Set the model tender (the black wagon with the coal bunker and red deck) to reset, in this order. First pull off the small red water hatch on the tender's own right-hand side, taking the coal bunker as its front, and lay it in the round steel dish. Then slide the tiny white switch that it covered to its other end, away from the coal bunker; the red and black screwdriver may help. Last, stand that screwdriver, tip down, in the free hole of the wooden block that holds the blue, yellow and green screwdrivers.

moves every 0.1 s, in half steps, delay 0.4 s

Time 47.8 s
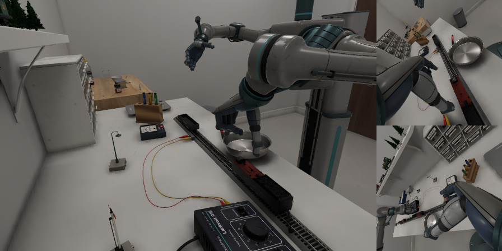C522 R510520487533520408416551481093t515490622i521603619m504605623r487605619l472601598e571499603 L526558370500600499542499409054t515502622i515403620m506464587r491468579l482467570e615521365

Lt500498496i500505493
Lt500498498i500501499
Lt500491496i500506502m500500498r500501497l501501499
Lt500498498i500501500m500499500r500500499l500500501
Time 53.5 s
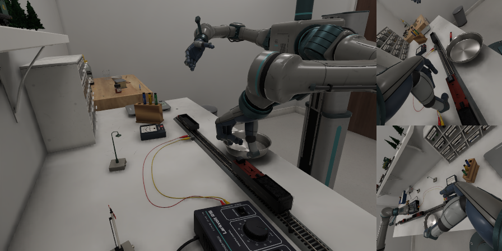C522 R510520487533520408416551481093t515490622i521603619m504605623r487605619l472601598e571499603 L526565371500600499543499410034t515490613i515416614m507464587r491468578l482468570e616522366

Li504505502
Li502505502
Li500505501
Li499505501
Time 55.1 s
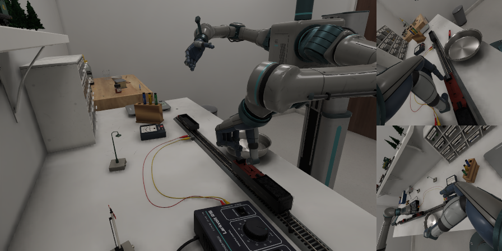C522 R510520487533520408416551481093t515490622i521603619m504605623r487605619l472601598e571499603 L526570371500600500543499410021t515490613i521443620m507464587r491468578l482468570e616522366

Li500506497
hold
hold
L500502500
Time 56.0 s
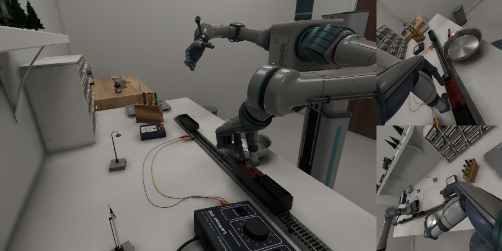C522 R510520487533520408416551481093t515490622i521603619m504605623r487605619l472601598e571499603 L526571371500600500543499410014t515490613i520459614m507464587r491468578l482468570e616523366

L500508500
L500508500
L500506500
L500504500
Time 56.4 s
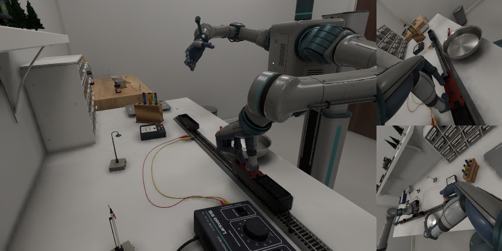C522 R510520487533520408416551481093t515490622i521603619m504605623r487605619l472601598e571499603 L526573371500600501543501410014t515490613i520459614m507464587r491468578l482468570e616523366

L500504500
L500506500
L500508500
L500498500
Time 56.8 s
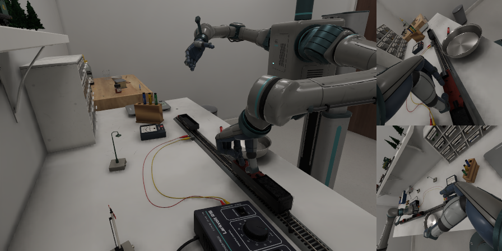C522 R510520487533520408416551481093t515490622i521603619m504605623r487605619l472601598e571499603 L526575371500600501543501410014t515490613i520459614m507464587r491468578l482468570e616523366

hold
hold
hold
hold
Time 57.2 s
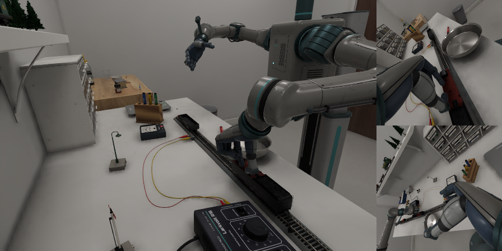C522 R510520487533520408416551481093t515490622i521603619m504605623r487605619l472601598e571499603 L526575371500600500543500410013t515489612i520459614m507464587r491468578l482468570e616523366

hold
L500502500
hold
L500502500
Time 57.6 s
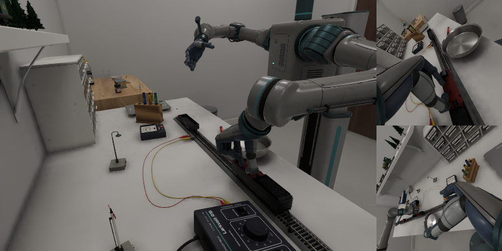C522 R510520487533520408416551481093t515490622i521603619m504605623r487605619l472601598e571499603 L526575371500600500543501410013t515490612i520459614m507464587r491468578l482468570e616523366

hold
hold
L500504500
hold
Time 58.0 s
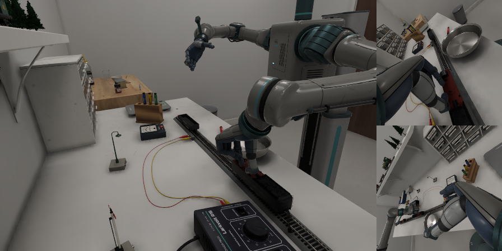C522 R510520487533520408416551481093t515490622i521603619m504605623r487605619l472601598e571499603 L526575371500600501543501410013t515490612i520459614m507464587r491468578l482468570e616523366

hold
hold
L500498500
L502494500
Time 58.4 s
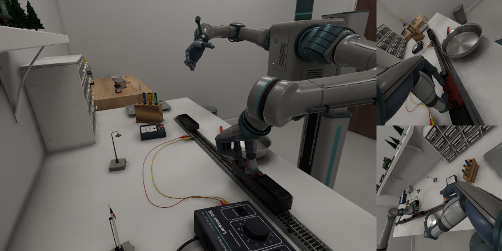C522 R510520487533520408416551481093t515490622i521603619m504605623r487605619l472601598e571499603 L526575371500600500543501410013t515489612i520459614m507464587r491468578l482468570e616523366

L504496497500500500500
L504500497498500498500
hold
L500504500
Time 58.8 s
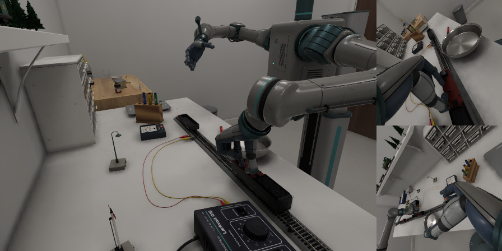C522 R510520487533520408416551481093t515490622i521603619m504605623r487605619l472601598e571499603 L526575371500600500543500410013t515490612i520459614m507464587r491468578l482468570e616523366

hold
hold
hold
hold
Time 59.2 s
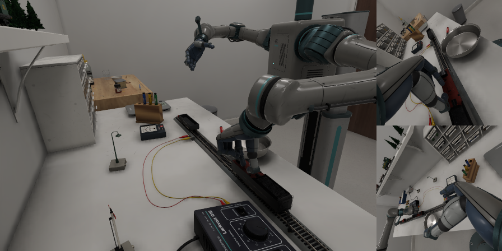C522 R510520487533520408416551481093t515490622i521603619m504605623r487605619l472601598e571499603 L527575371500600499543499410014t515490613i520459614m507464587r491468578l482468570e616523366

L500502500
hold
L500504500
Li500499501
Li500498502
Li500496502
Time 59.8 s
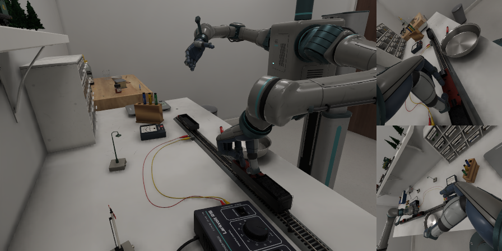C522 R510520487533520408416551481093t515490622i521603619m504605623r487605619l472601598e571499603 L527576371500600499543499410013t515490613i520459614m507464587r491468578l482468570e616523366

hold
L500502498i500497501
Li500496502
hold
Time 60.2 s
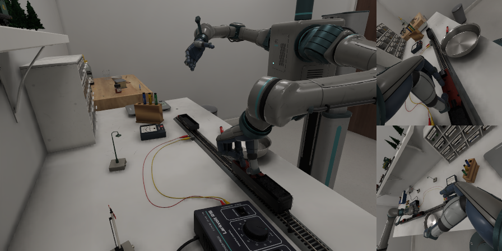C522 R510520487533520408416551481093t515490622i521603619m504605623r487605619l472601598e571499603 L527576371500600499543499410013t515490613i520460614m507464587r491468578l482468570e616523366

hold
hold
L500504498502500502500
Li500498501
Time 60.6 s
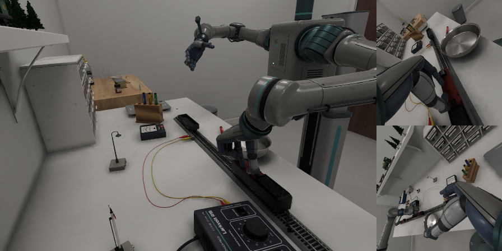C522 R510520487533520408416551481093t515490622i521603619m504605623r487605619l472601598e571499603 L527576371500600499543499410014t515490613i520458614m507464587r491468578l482468570e616523366

L500504498502500502500i500499501
hold
hold
L500502500
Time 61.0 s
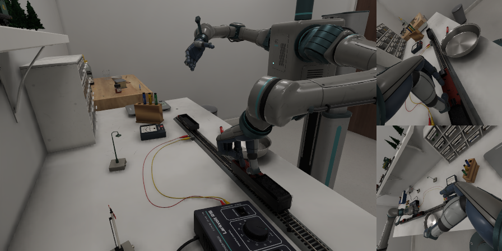C522 R510520487533520408416551481093t515490622i521603619m504605623r487605619l472601598e571499603 L527575371500600500543500410014t515490613i520458614m507464587r491468578l482468570e616523366

hold
hold
hold
L500498500
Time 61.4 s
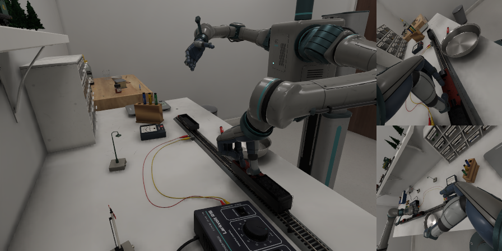C522 R510520487533520408416551481093t515490622i521603619m504605623r487605619l472601598e571499603 L527576371499600501543501410013t515490613i520459614m507464587r491468578l482468570e616523366

L498498500i500499501
L496498499502496500500
L496498499500494500500
L498500500500496500500
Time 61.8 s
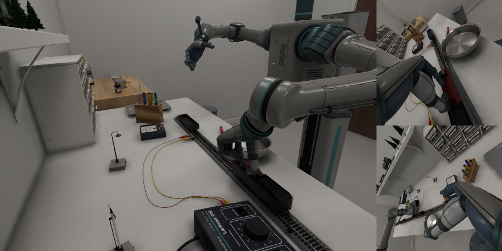C522 R510520487533520408416551481093t515490622i521603619m504605623r487605619l472601598e571499603 L527575371499600501543501410013t515490613i520459614m507464587r491468578l482468570e617523366

L500502500i500499500
hold
L500502500
hold
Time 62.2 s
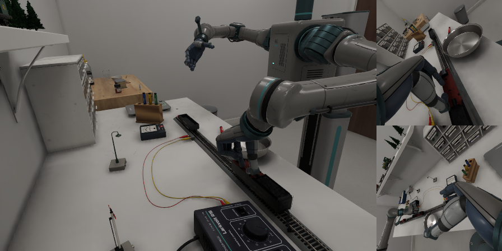C522 R510520487533520408416551481093t515490622i521603619m504605623r487605619l472601598e571499603 L526575370500600501545501411014t515490613i520458615m507464587r491468578l482468570e617523366

Li500499501
hold
hold
hold
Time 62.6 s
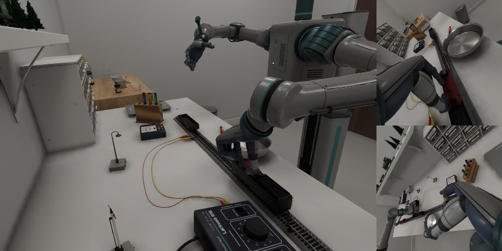C522 R510520487533520408416551481093t515490622i521603619m504605623r487605619l472601598e571499603 L526575370500600502545502411014t515490613i520458614m507464587r491468578l482468570e617523366

hold
L500504500
hold
L500502500
hold
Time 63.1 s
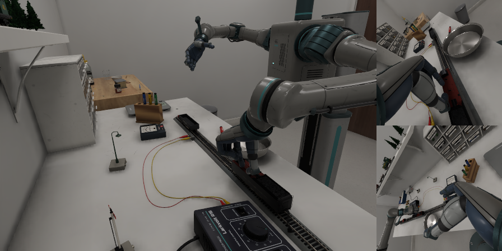C522 R510520487533520408416551481093t515490622i521603619m504605623r487605619l472601598e571499603 L526575370500600501545502411014t515490613i520458615m507464587r491468578l482468570e617523366

hold
hold
Li500499501
hold
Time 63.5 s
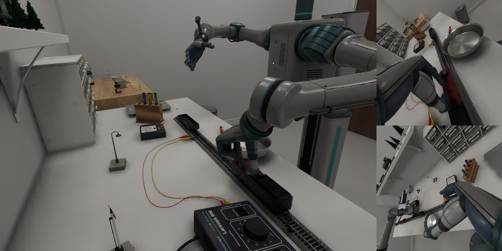C522 R510520487533520408416551481093t515490622i521603619m504605623r487605619l472601598e571499603 L526575370500600501545502411014t515490613i520459614m507464587r491468578l482468570e616523366

L500504498
hold
hold
hold
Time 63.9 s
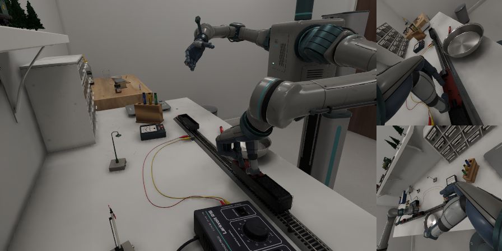C522 R510520487533520408416551481093t515490622i521603619m504605623r487605619l472601598e571499603 L526575371500600501545502411013t515490613i520459614m507464587r491468578l482468570e616523366

L500502500
L500502500498500500500
L500504502
L500504502498500498500
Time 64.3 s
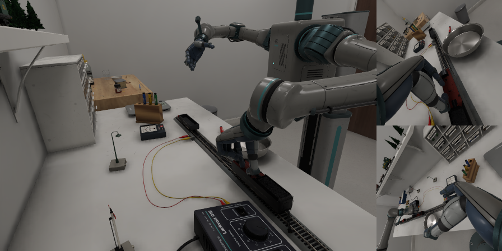C522 R510520487533520408416551481093t515490622i521603619m504605623r487605619l472601598e571499603 L526575370500600502545502411013t515490613i520459614m507464587r491468578l482468570e616523366

L502502500
hold
hold
L500504500
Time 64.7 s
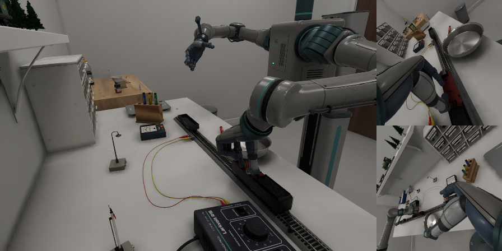C522 R510520487533520408416551481093t515490622i521603619m504605623r487605619l472601598e571499603 L526575371499600501545501411013t515490613i520459614m507464587r491468578l482468570e617523366

Li500499501
hold
hold
hold
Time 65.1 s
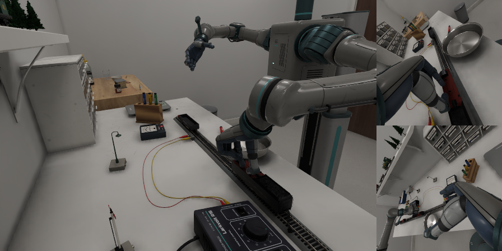C522 R510520487533520408416551481093t515490622i521603619m504605623r487605619l472601598e571499603 L526575371500600500545500411013t515490613i520459614m507464587r491468578l482468570e617523366

Li500498501
hold
L500500500
L500498498
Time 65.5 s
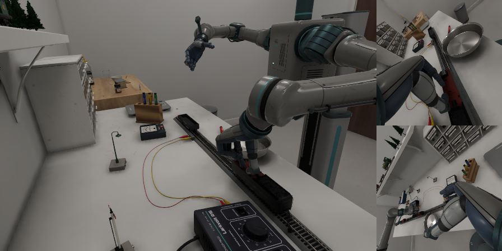C522 R510520487533520408416551481093t515490622i521603619m504605623r487605619l472601598e571499603 L526575371500600500545500411013t515490613i520460614m507464587r491468578l482468570e617523366

hold
L501498496
hold
L502502498
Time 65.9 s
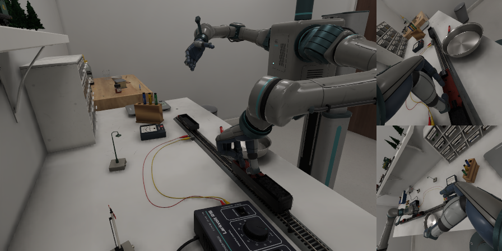C522 R510520487533520408416551481093t515490622i521603619m504605623r487605619l472601598e571499603 L526575371500600500545500411013t515490613i520459615m507464587r491468578l482468570e617523366

hold
hold
hold
hold
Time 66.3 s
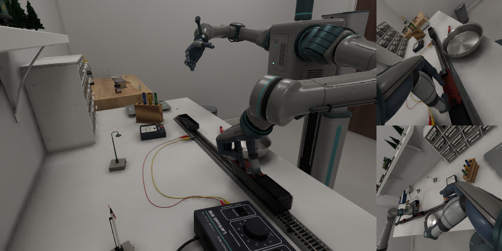C522 R510520487533520408416551481093t515490622i521603619m504605623r487605619l472601598e571499603 L526575370500600500545500411014t515490613i520458615m507464587r491468578l482468570e617523366

L500502500i500499501
hold
hold
hold
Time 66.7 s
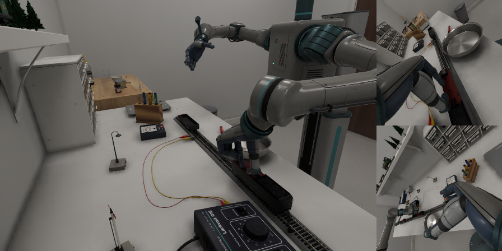C522 R510520487533520408416551481093t515490622i521603619m504605623r487605619l472601598e571499603 L527575370500600500545500411014t515490613i520459615m507464587r491468578l482468570e617523366

L500504500
hold
L500502500
hold
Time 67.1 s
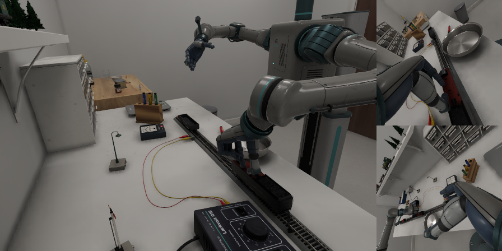C522 R510520487533520408416551481093t515490622i521603619m504605623r487605619l472601598e571499603 L527575370500600500545500411013t515490613i520459615m507464587r491468578l482468570e617523366

hold
hold
hold
Li500499501
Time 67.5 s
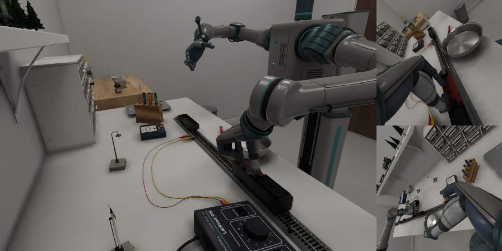C522 R510520487533520408416551481093t515490622i521603619m504605623r487605619l472601598e571499603 L526575370500600500545500411013t515490613i520460615m507464587r491468578l482468570e617523366

L500502498502500502500
hold
L502504500
hold
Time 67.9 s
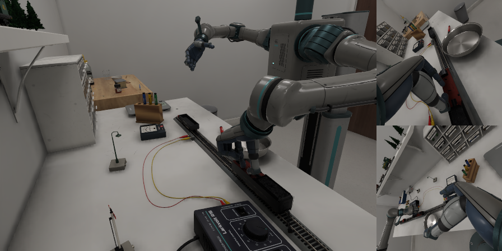C522 R510520487533520408416551481093t515490622i521603619m504605623r487605619l472601598e571499603 L526575370500600500545500411013t515490613i520460615m507464587r491468578l482468570e617523366

L502502500
hold
hold
L500504500
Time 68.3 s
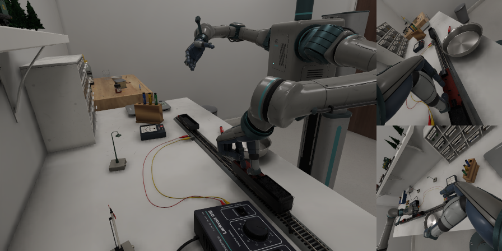C522 R510520487533520408416551481093t515490622i521603619m504605623r487605619l472601598e571499603 L527575370500600501545501411012t515490613i520461615m507464587r491468578l482468570e617523366

hold
Li500498501
hold
hold
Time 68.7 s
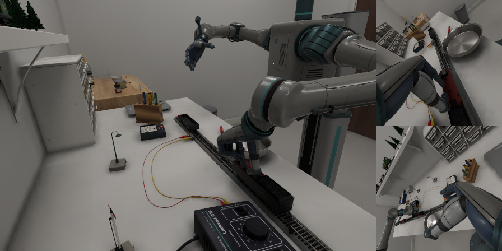C522 R510520487533520408416551481093t515490622i521603619m504605623r487605619l472601598e571499603 L527575370500600501545501411013t515490613i520461615m507464587r491468578l482468570e617523366

hold
hold
L500502500502500502500
L502502498505500503500
